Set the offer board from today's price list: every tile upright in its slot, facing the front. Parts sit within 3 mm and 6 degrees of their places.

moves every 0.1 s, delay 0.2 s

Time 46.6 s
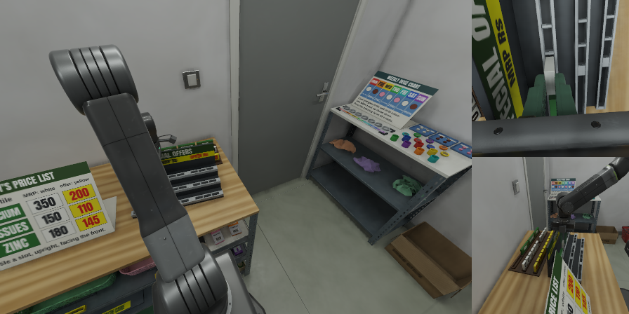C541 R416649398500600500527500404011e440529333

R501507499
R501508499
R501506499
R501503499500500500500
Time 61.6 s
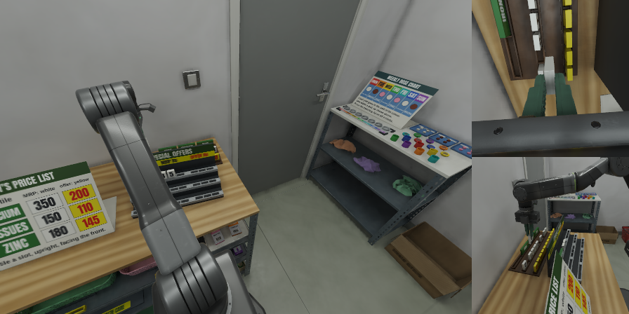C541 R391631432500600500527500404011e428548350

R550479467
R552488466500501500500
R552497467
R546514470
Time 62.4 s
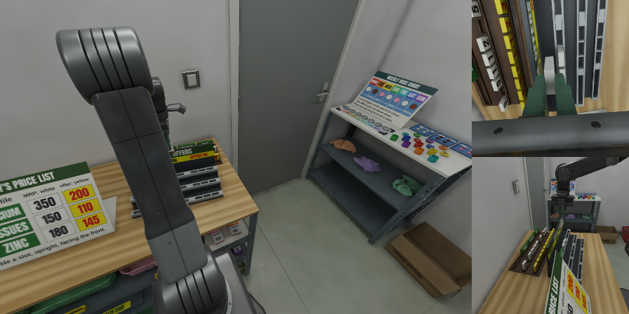C541 R430623406499600500527501404011e452521327

R504540497
R501526498
R500515499
R500506499
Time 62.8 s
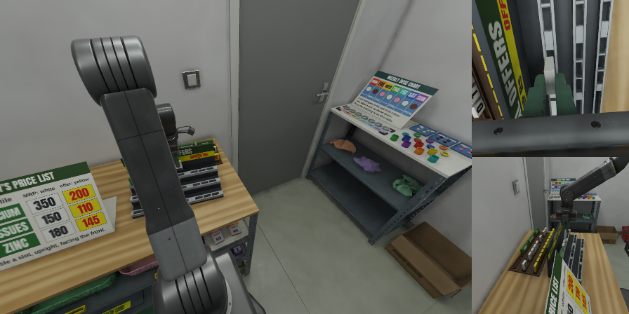C541 R435644403500600500527500404011e450526334

hold
hold
R500501499499500499500
R500503499
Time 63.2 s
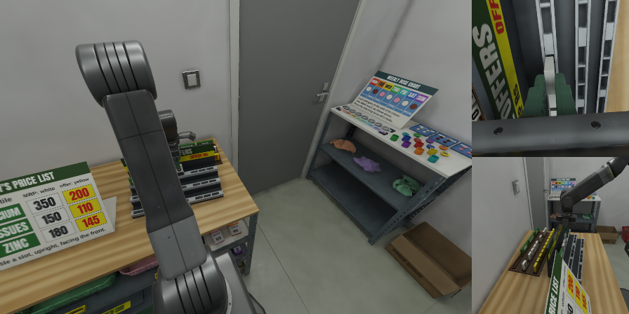C541 R435649403500600500527500404011e449527336

R500504499
R500504499
R500506499
R501507499
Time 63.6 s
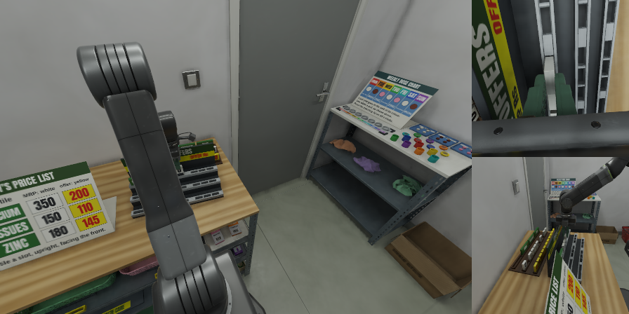C541 R435650403501600499527499404011e448528337

R501507499
R501506499
hold
R500500499
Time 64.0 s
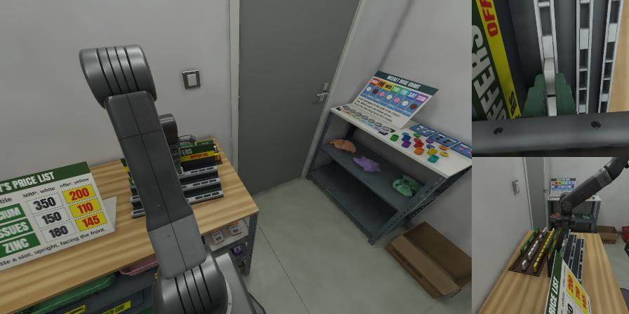C541 R435653403500600499527499404011e447529338

hold
hold
R501499499500500500515
hold
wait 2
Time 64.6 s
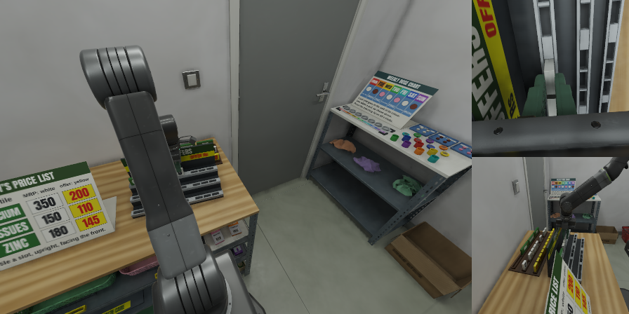C541 R435654403500600499527499404011e447530339

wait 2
R500498499
R500492499
R500482500
R500466502
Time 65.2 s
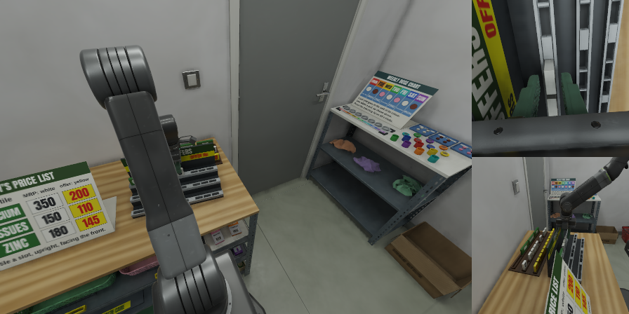C541 R435654403501600499527499404026e447530339

R500452504
R501445510
R501446518
R500460528
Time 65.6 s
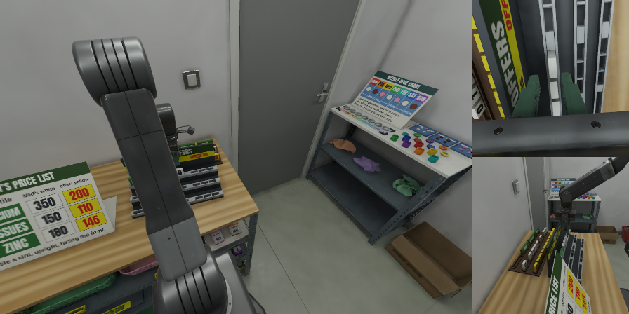C541 R435637405500600499527499404026e451523331

R499479536
R499506542
R499529543501499501500
R499546536
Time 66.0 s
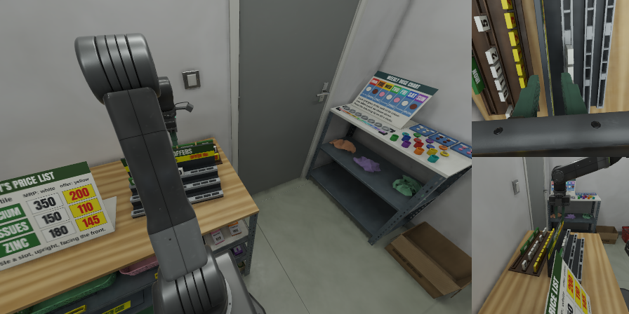C541 R435622416500600499527499404026e452525334

R500554527
R500557518
R500556512
R500549506
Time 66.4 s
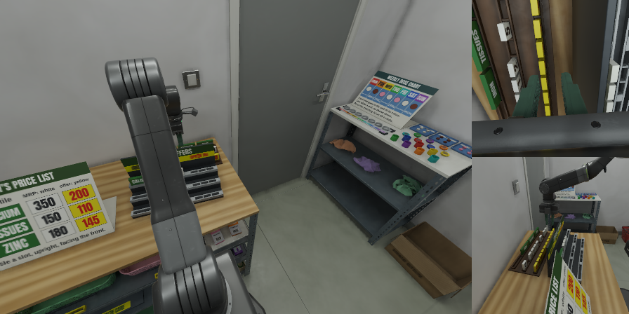C541 R435640432500600499527499404026e448539351

R500539502
R500526500
R500515499
R500507499
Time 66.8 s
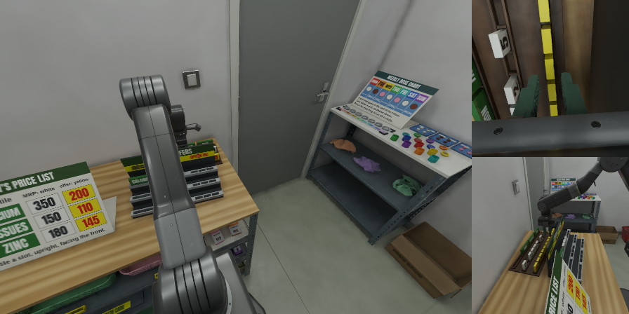C541 R435662436500600500527500404026e445550360

hold
hold
hold
R500504499
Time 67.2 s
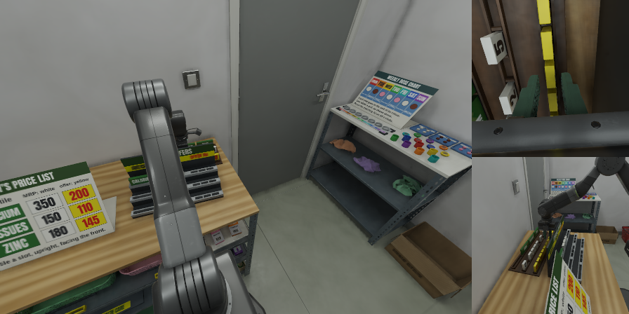C541 R435666436500600500527500404026e445552362

R500509499
R501509499
R501507499500500500474
hold
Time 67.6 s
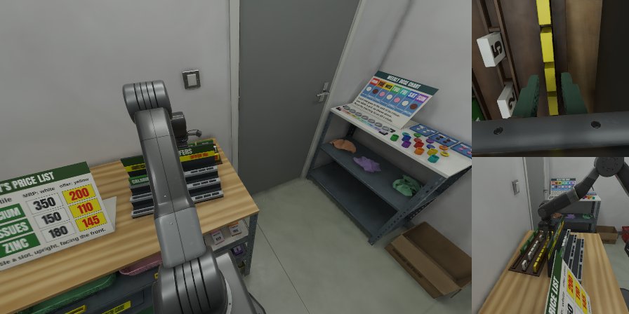C541 R435669436500600500527500404026e444553363

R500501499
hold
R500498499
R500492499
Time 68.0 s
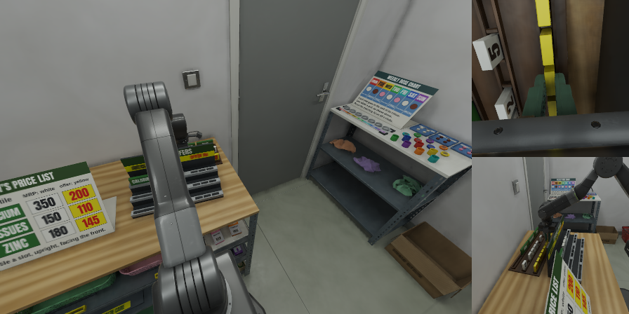C541 R435670436500600500527500404011e444554364

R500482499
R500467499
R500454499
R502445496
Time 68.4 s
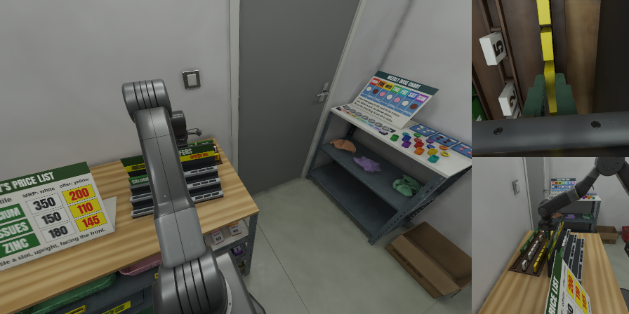C541 R435665436500600500527500404011e445552362

R504441493
R506440489
R509443484
R513447477
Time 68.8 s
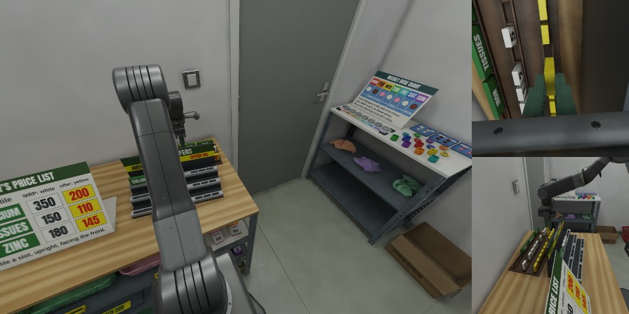C541 R436640434500600500527500404011e448541353

R517453470
R520468464
R521487461
R518513465499501499500
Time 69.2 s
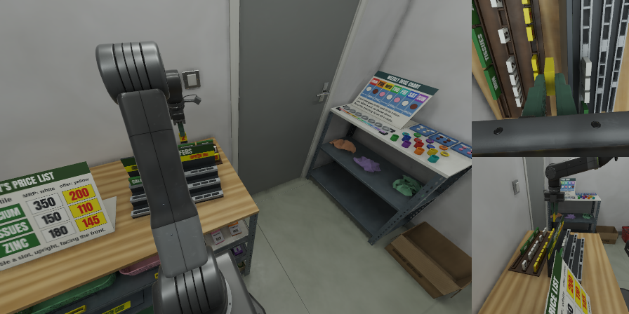C541 R442619423499600501527501404011e454528339

R515535472
R511548482500500500500
R507551488
R503545493
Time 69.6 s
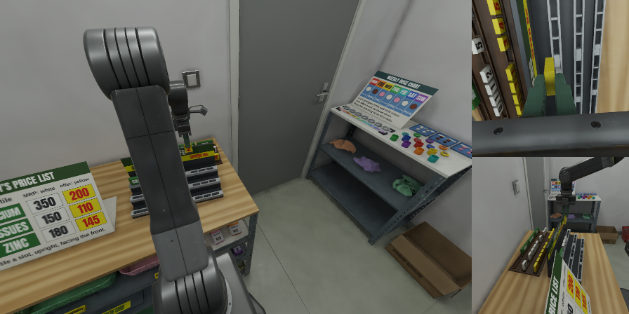C541 R449627410500600500527500404011e458522330

R501536497
R500524498
R500514498
R500505499
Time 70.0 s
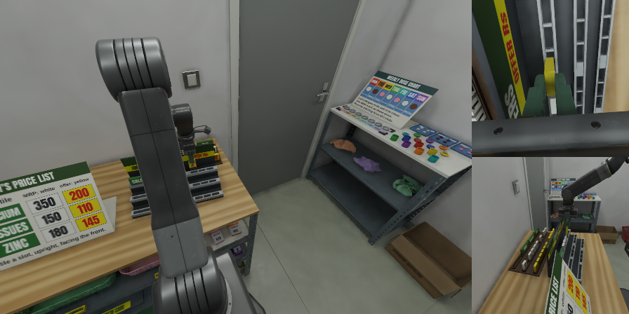C541 R450647407500600500527500404011e456527338

hold
hold
R501501499
R501503500499500500500
R501504500
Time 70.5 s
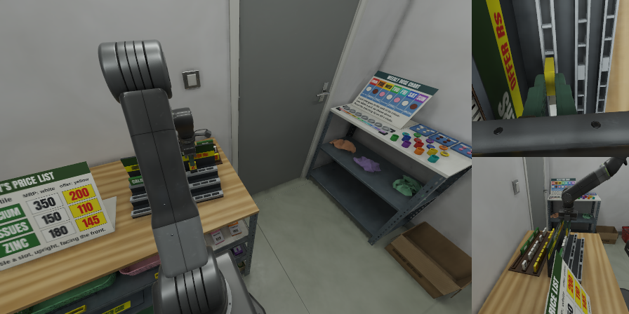C541 R450649407500600500527500404011e455527339

R500504499
R500505498
R500507499
R501507499
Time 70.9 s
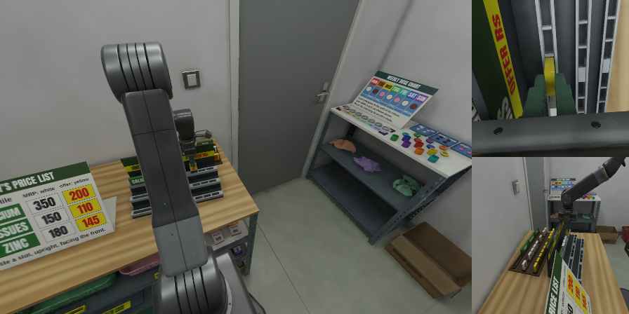C541 R450651407500600499527499404011e455528340

R501506499
hold
hold
hold
